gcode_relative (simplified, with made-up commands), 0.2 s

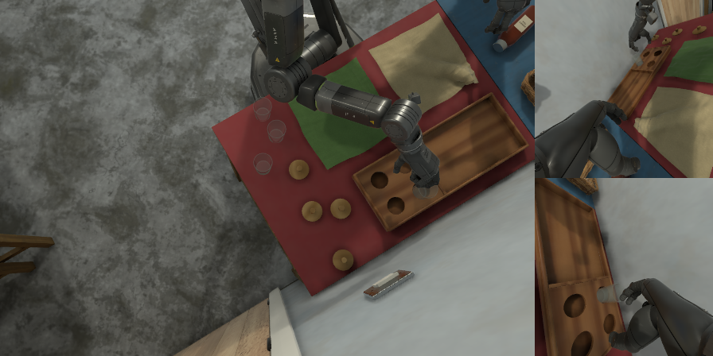R 551 -239 907, 15 -32 -94, 91 42 1, 57, tips 15 11 124, 24 82 126, 6 83 125, -10 41 66, -21 39 59. L 375 184 977, 0 0 -100, -79 61 0, 68, tips 15 -6 124, 24 -88 125, 6 -88 125, -10 -40 67, -21 -39 60. Base. Camera 454 -646 2057, -12 11 -99, 66 75 0

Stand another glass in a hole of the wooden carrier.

T1 G91 G1 X-43.1 Y-21.9 Z1.0 A2.2 B1.0 C0.1 S57.1
T2 G91 G1 X-0.4 Y-0.3 Z0.2 A0.0 B0.0 C0.0 S68.1
